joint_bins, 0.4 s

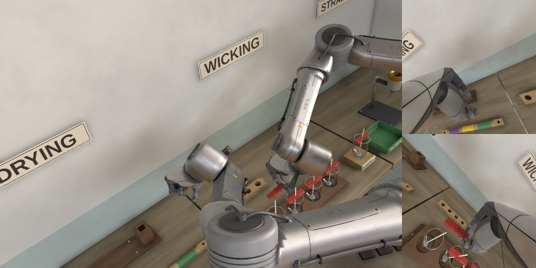R joints 100 9 -91 95 -116 95 -65, 481 115 179, 0 -18 -98, 98 -18 3, 4, tips 16 36 134, 17 63 135, 7 48 68, -11 47 60. L joints 90 83 -107 121 49 -47 81, 645 350 252, 0 0 -100, -100 -5 0, 14, tips 15 -29 134, 16 -71 136, 7 -47 80, -11 -44 71. Torso joints 777. Base. Camera 96 775 1040, 56 -53 -64, -76 -64 -14

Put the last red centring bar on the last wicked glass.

130 122 130 122 131 131 129 0 128 128 128 128 128 128 128 128 128 128 128 128 128 128 128 128 128 128 128 34 128 128 128 128 128 128 128 128 128 128 128 128 128 128 128 128
